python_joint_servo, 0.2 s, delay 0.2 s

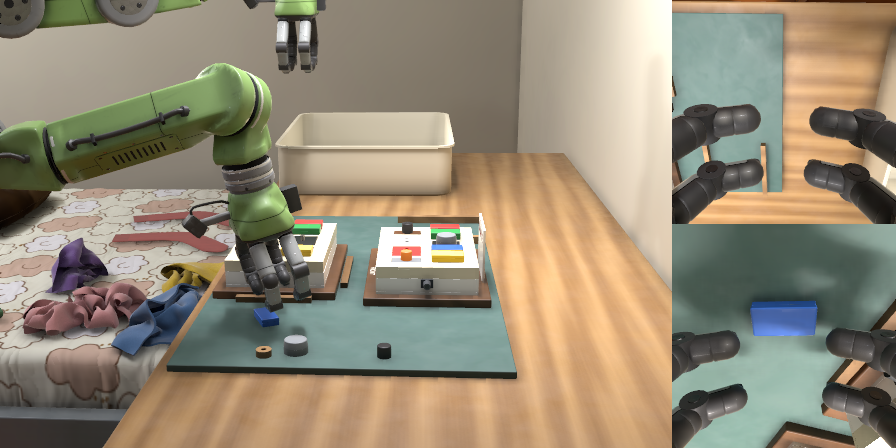R joints -10 -9 25 88 145 114 40, 486 -113 37, 19 8 -98, -38 92 0, 47, tips 18 -32 131, 18 31 131, -18 31 130, -18 -31 130. L joints 26 -8 89 38 75 -165 -44, 473 385 259, 0 0 -100, 6 100 0, 26, tips 18 21 131, 18 -21 131, -18 -20 130, -18 21 131. Torso joints 770. Base. Camera 610 -1187 430, -5 96 -27, 100 4 -2
right.servo_j([-0.178, -0.149, 0.440, 1.541, 2.526, 1.994, 0.706])
right.gripper.move(0.047)
right.move_thumb(0.018, -0.032, 0.131)
right.move_index(0.018, 0.031, 0.131)
right.move_middle(-0.018, 0.031, 0.130)
right.move_ring(-0.018, -0.031, 0.130)
left.servo_j([0.448, -0.145, 1.549, 0.665, 1.313, -2.876, -0.765])
left.gripper.move(0.026)
left.move_thumb(0.018, 0.021, 0.131)
left.move_index(0.018, -0.021, 0.131)
left.move_middle(-0.018, -0.020, 0.130)
left.move_ring(-0.018, 0.021, 0.131)
torso.move(0.770)
base.move(0.000, 0.000, 0.000)

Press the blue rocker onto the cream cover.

right.servo_j([-0.182, -0.138, 0.397, 1.519, 2.566, 1.906, 0.760])
right.move_thumb(0.018, -0.031, 0.131)
right.move_middle(-0.018, 0.031, 0.131)
right.move_ring(-0.018, -0.031, 0.131)
left.gripper.move(0.027)
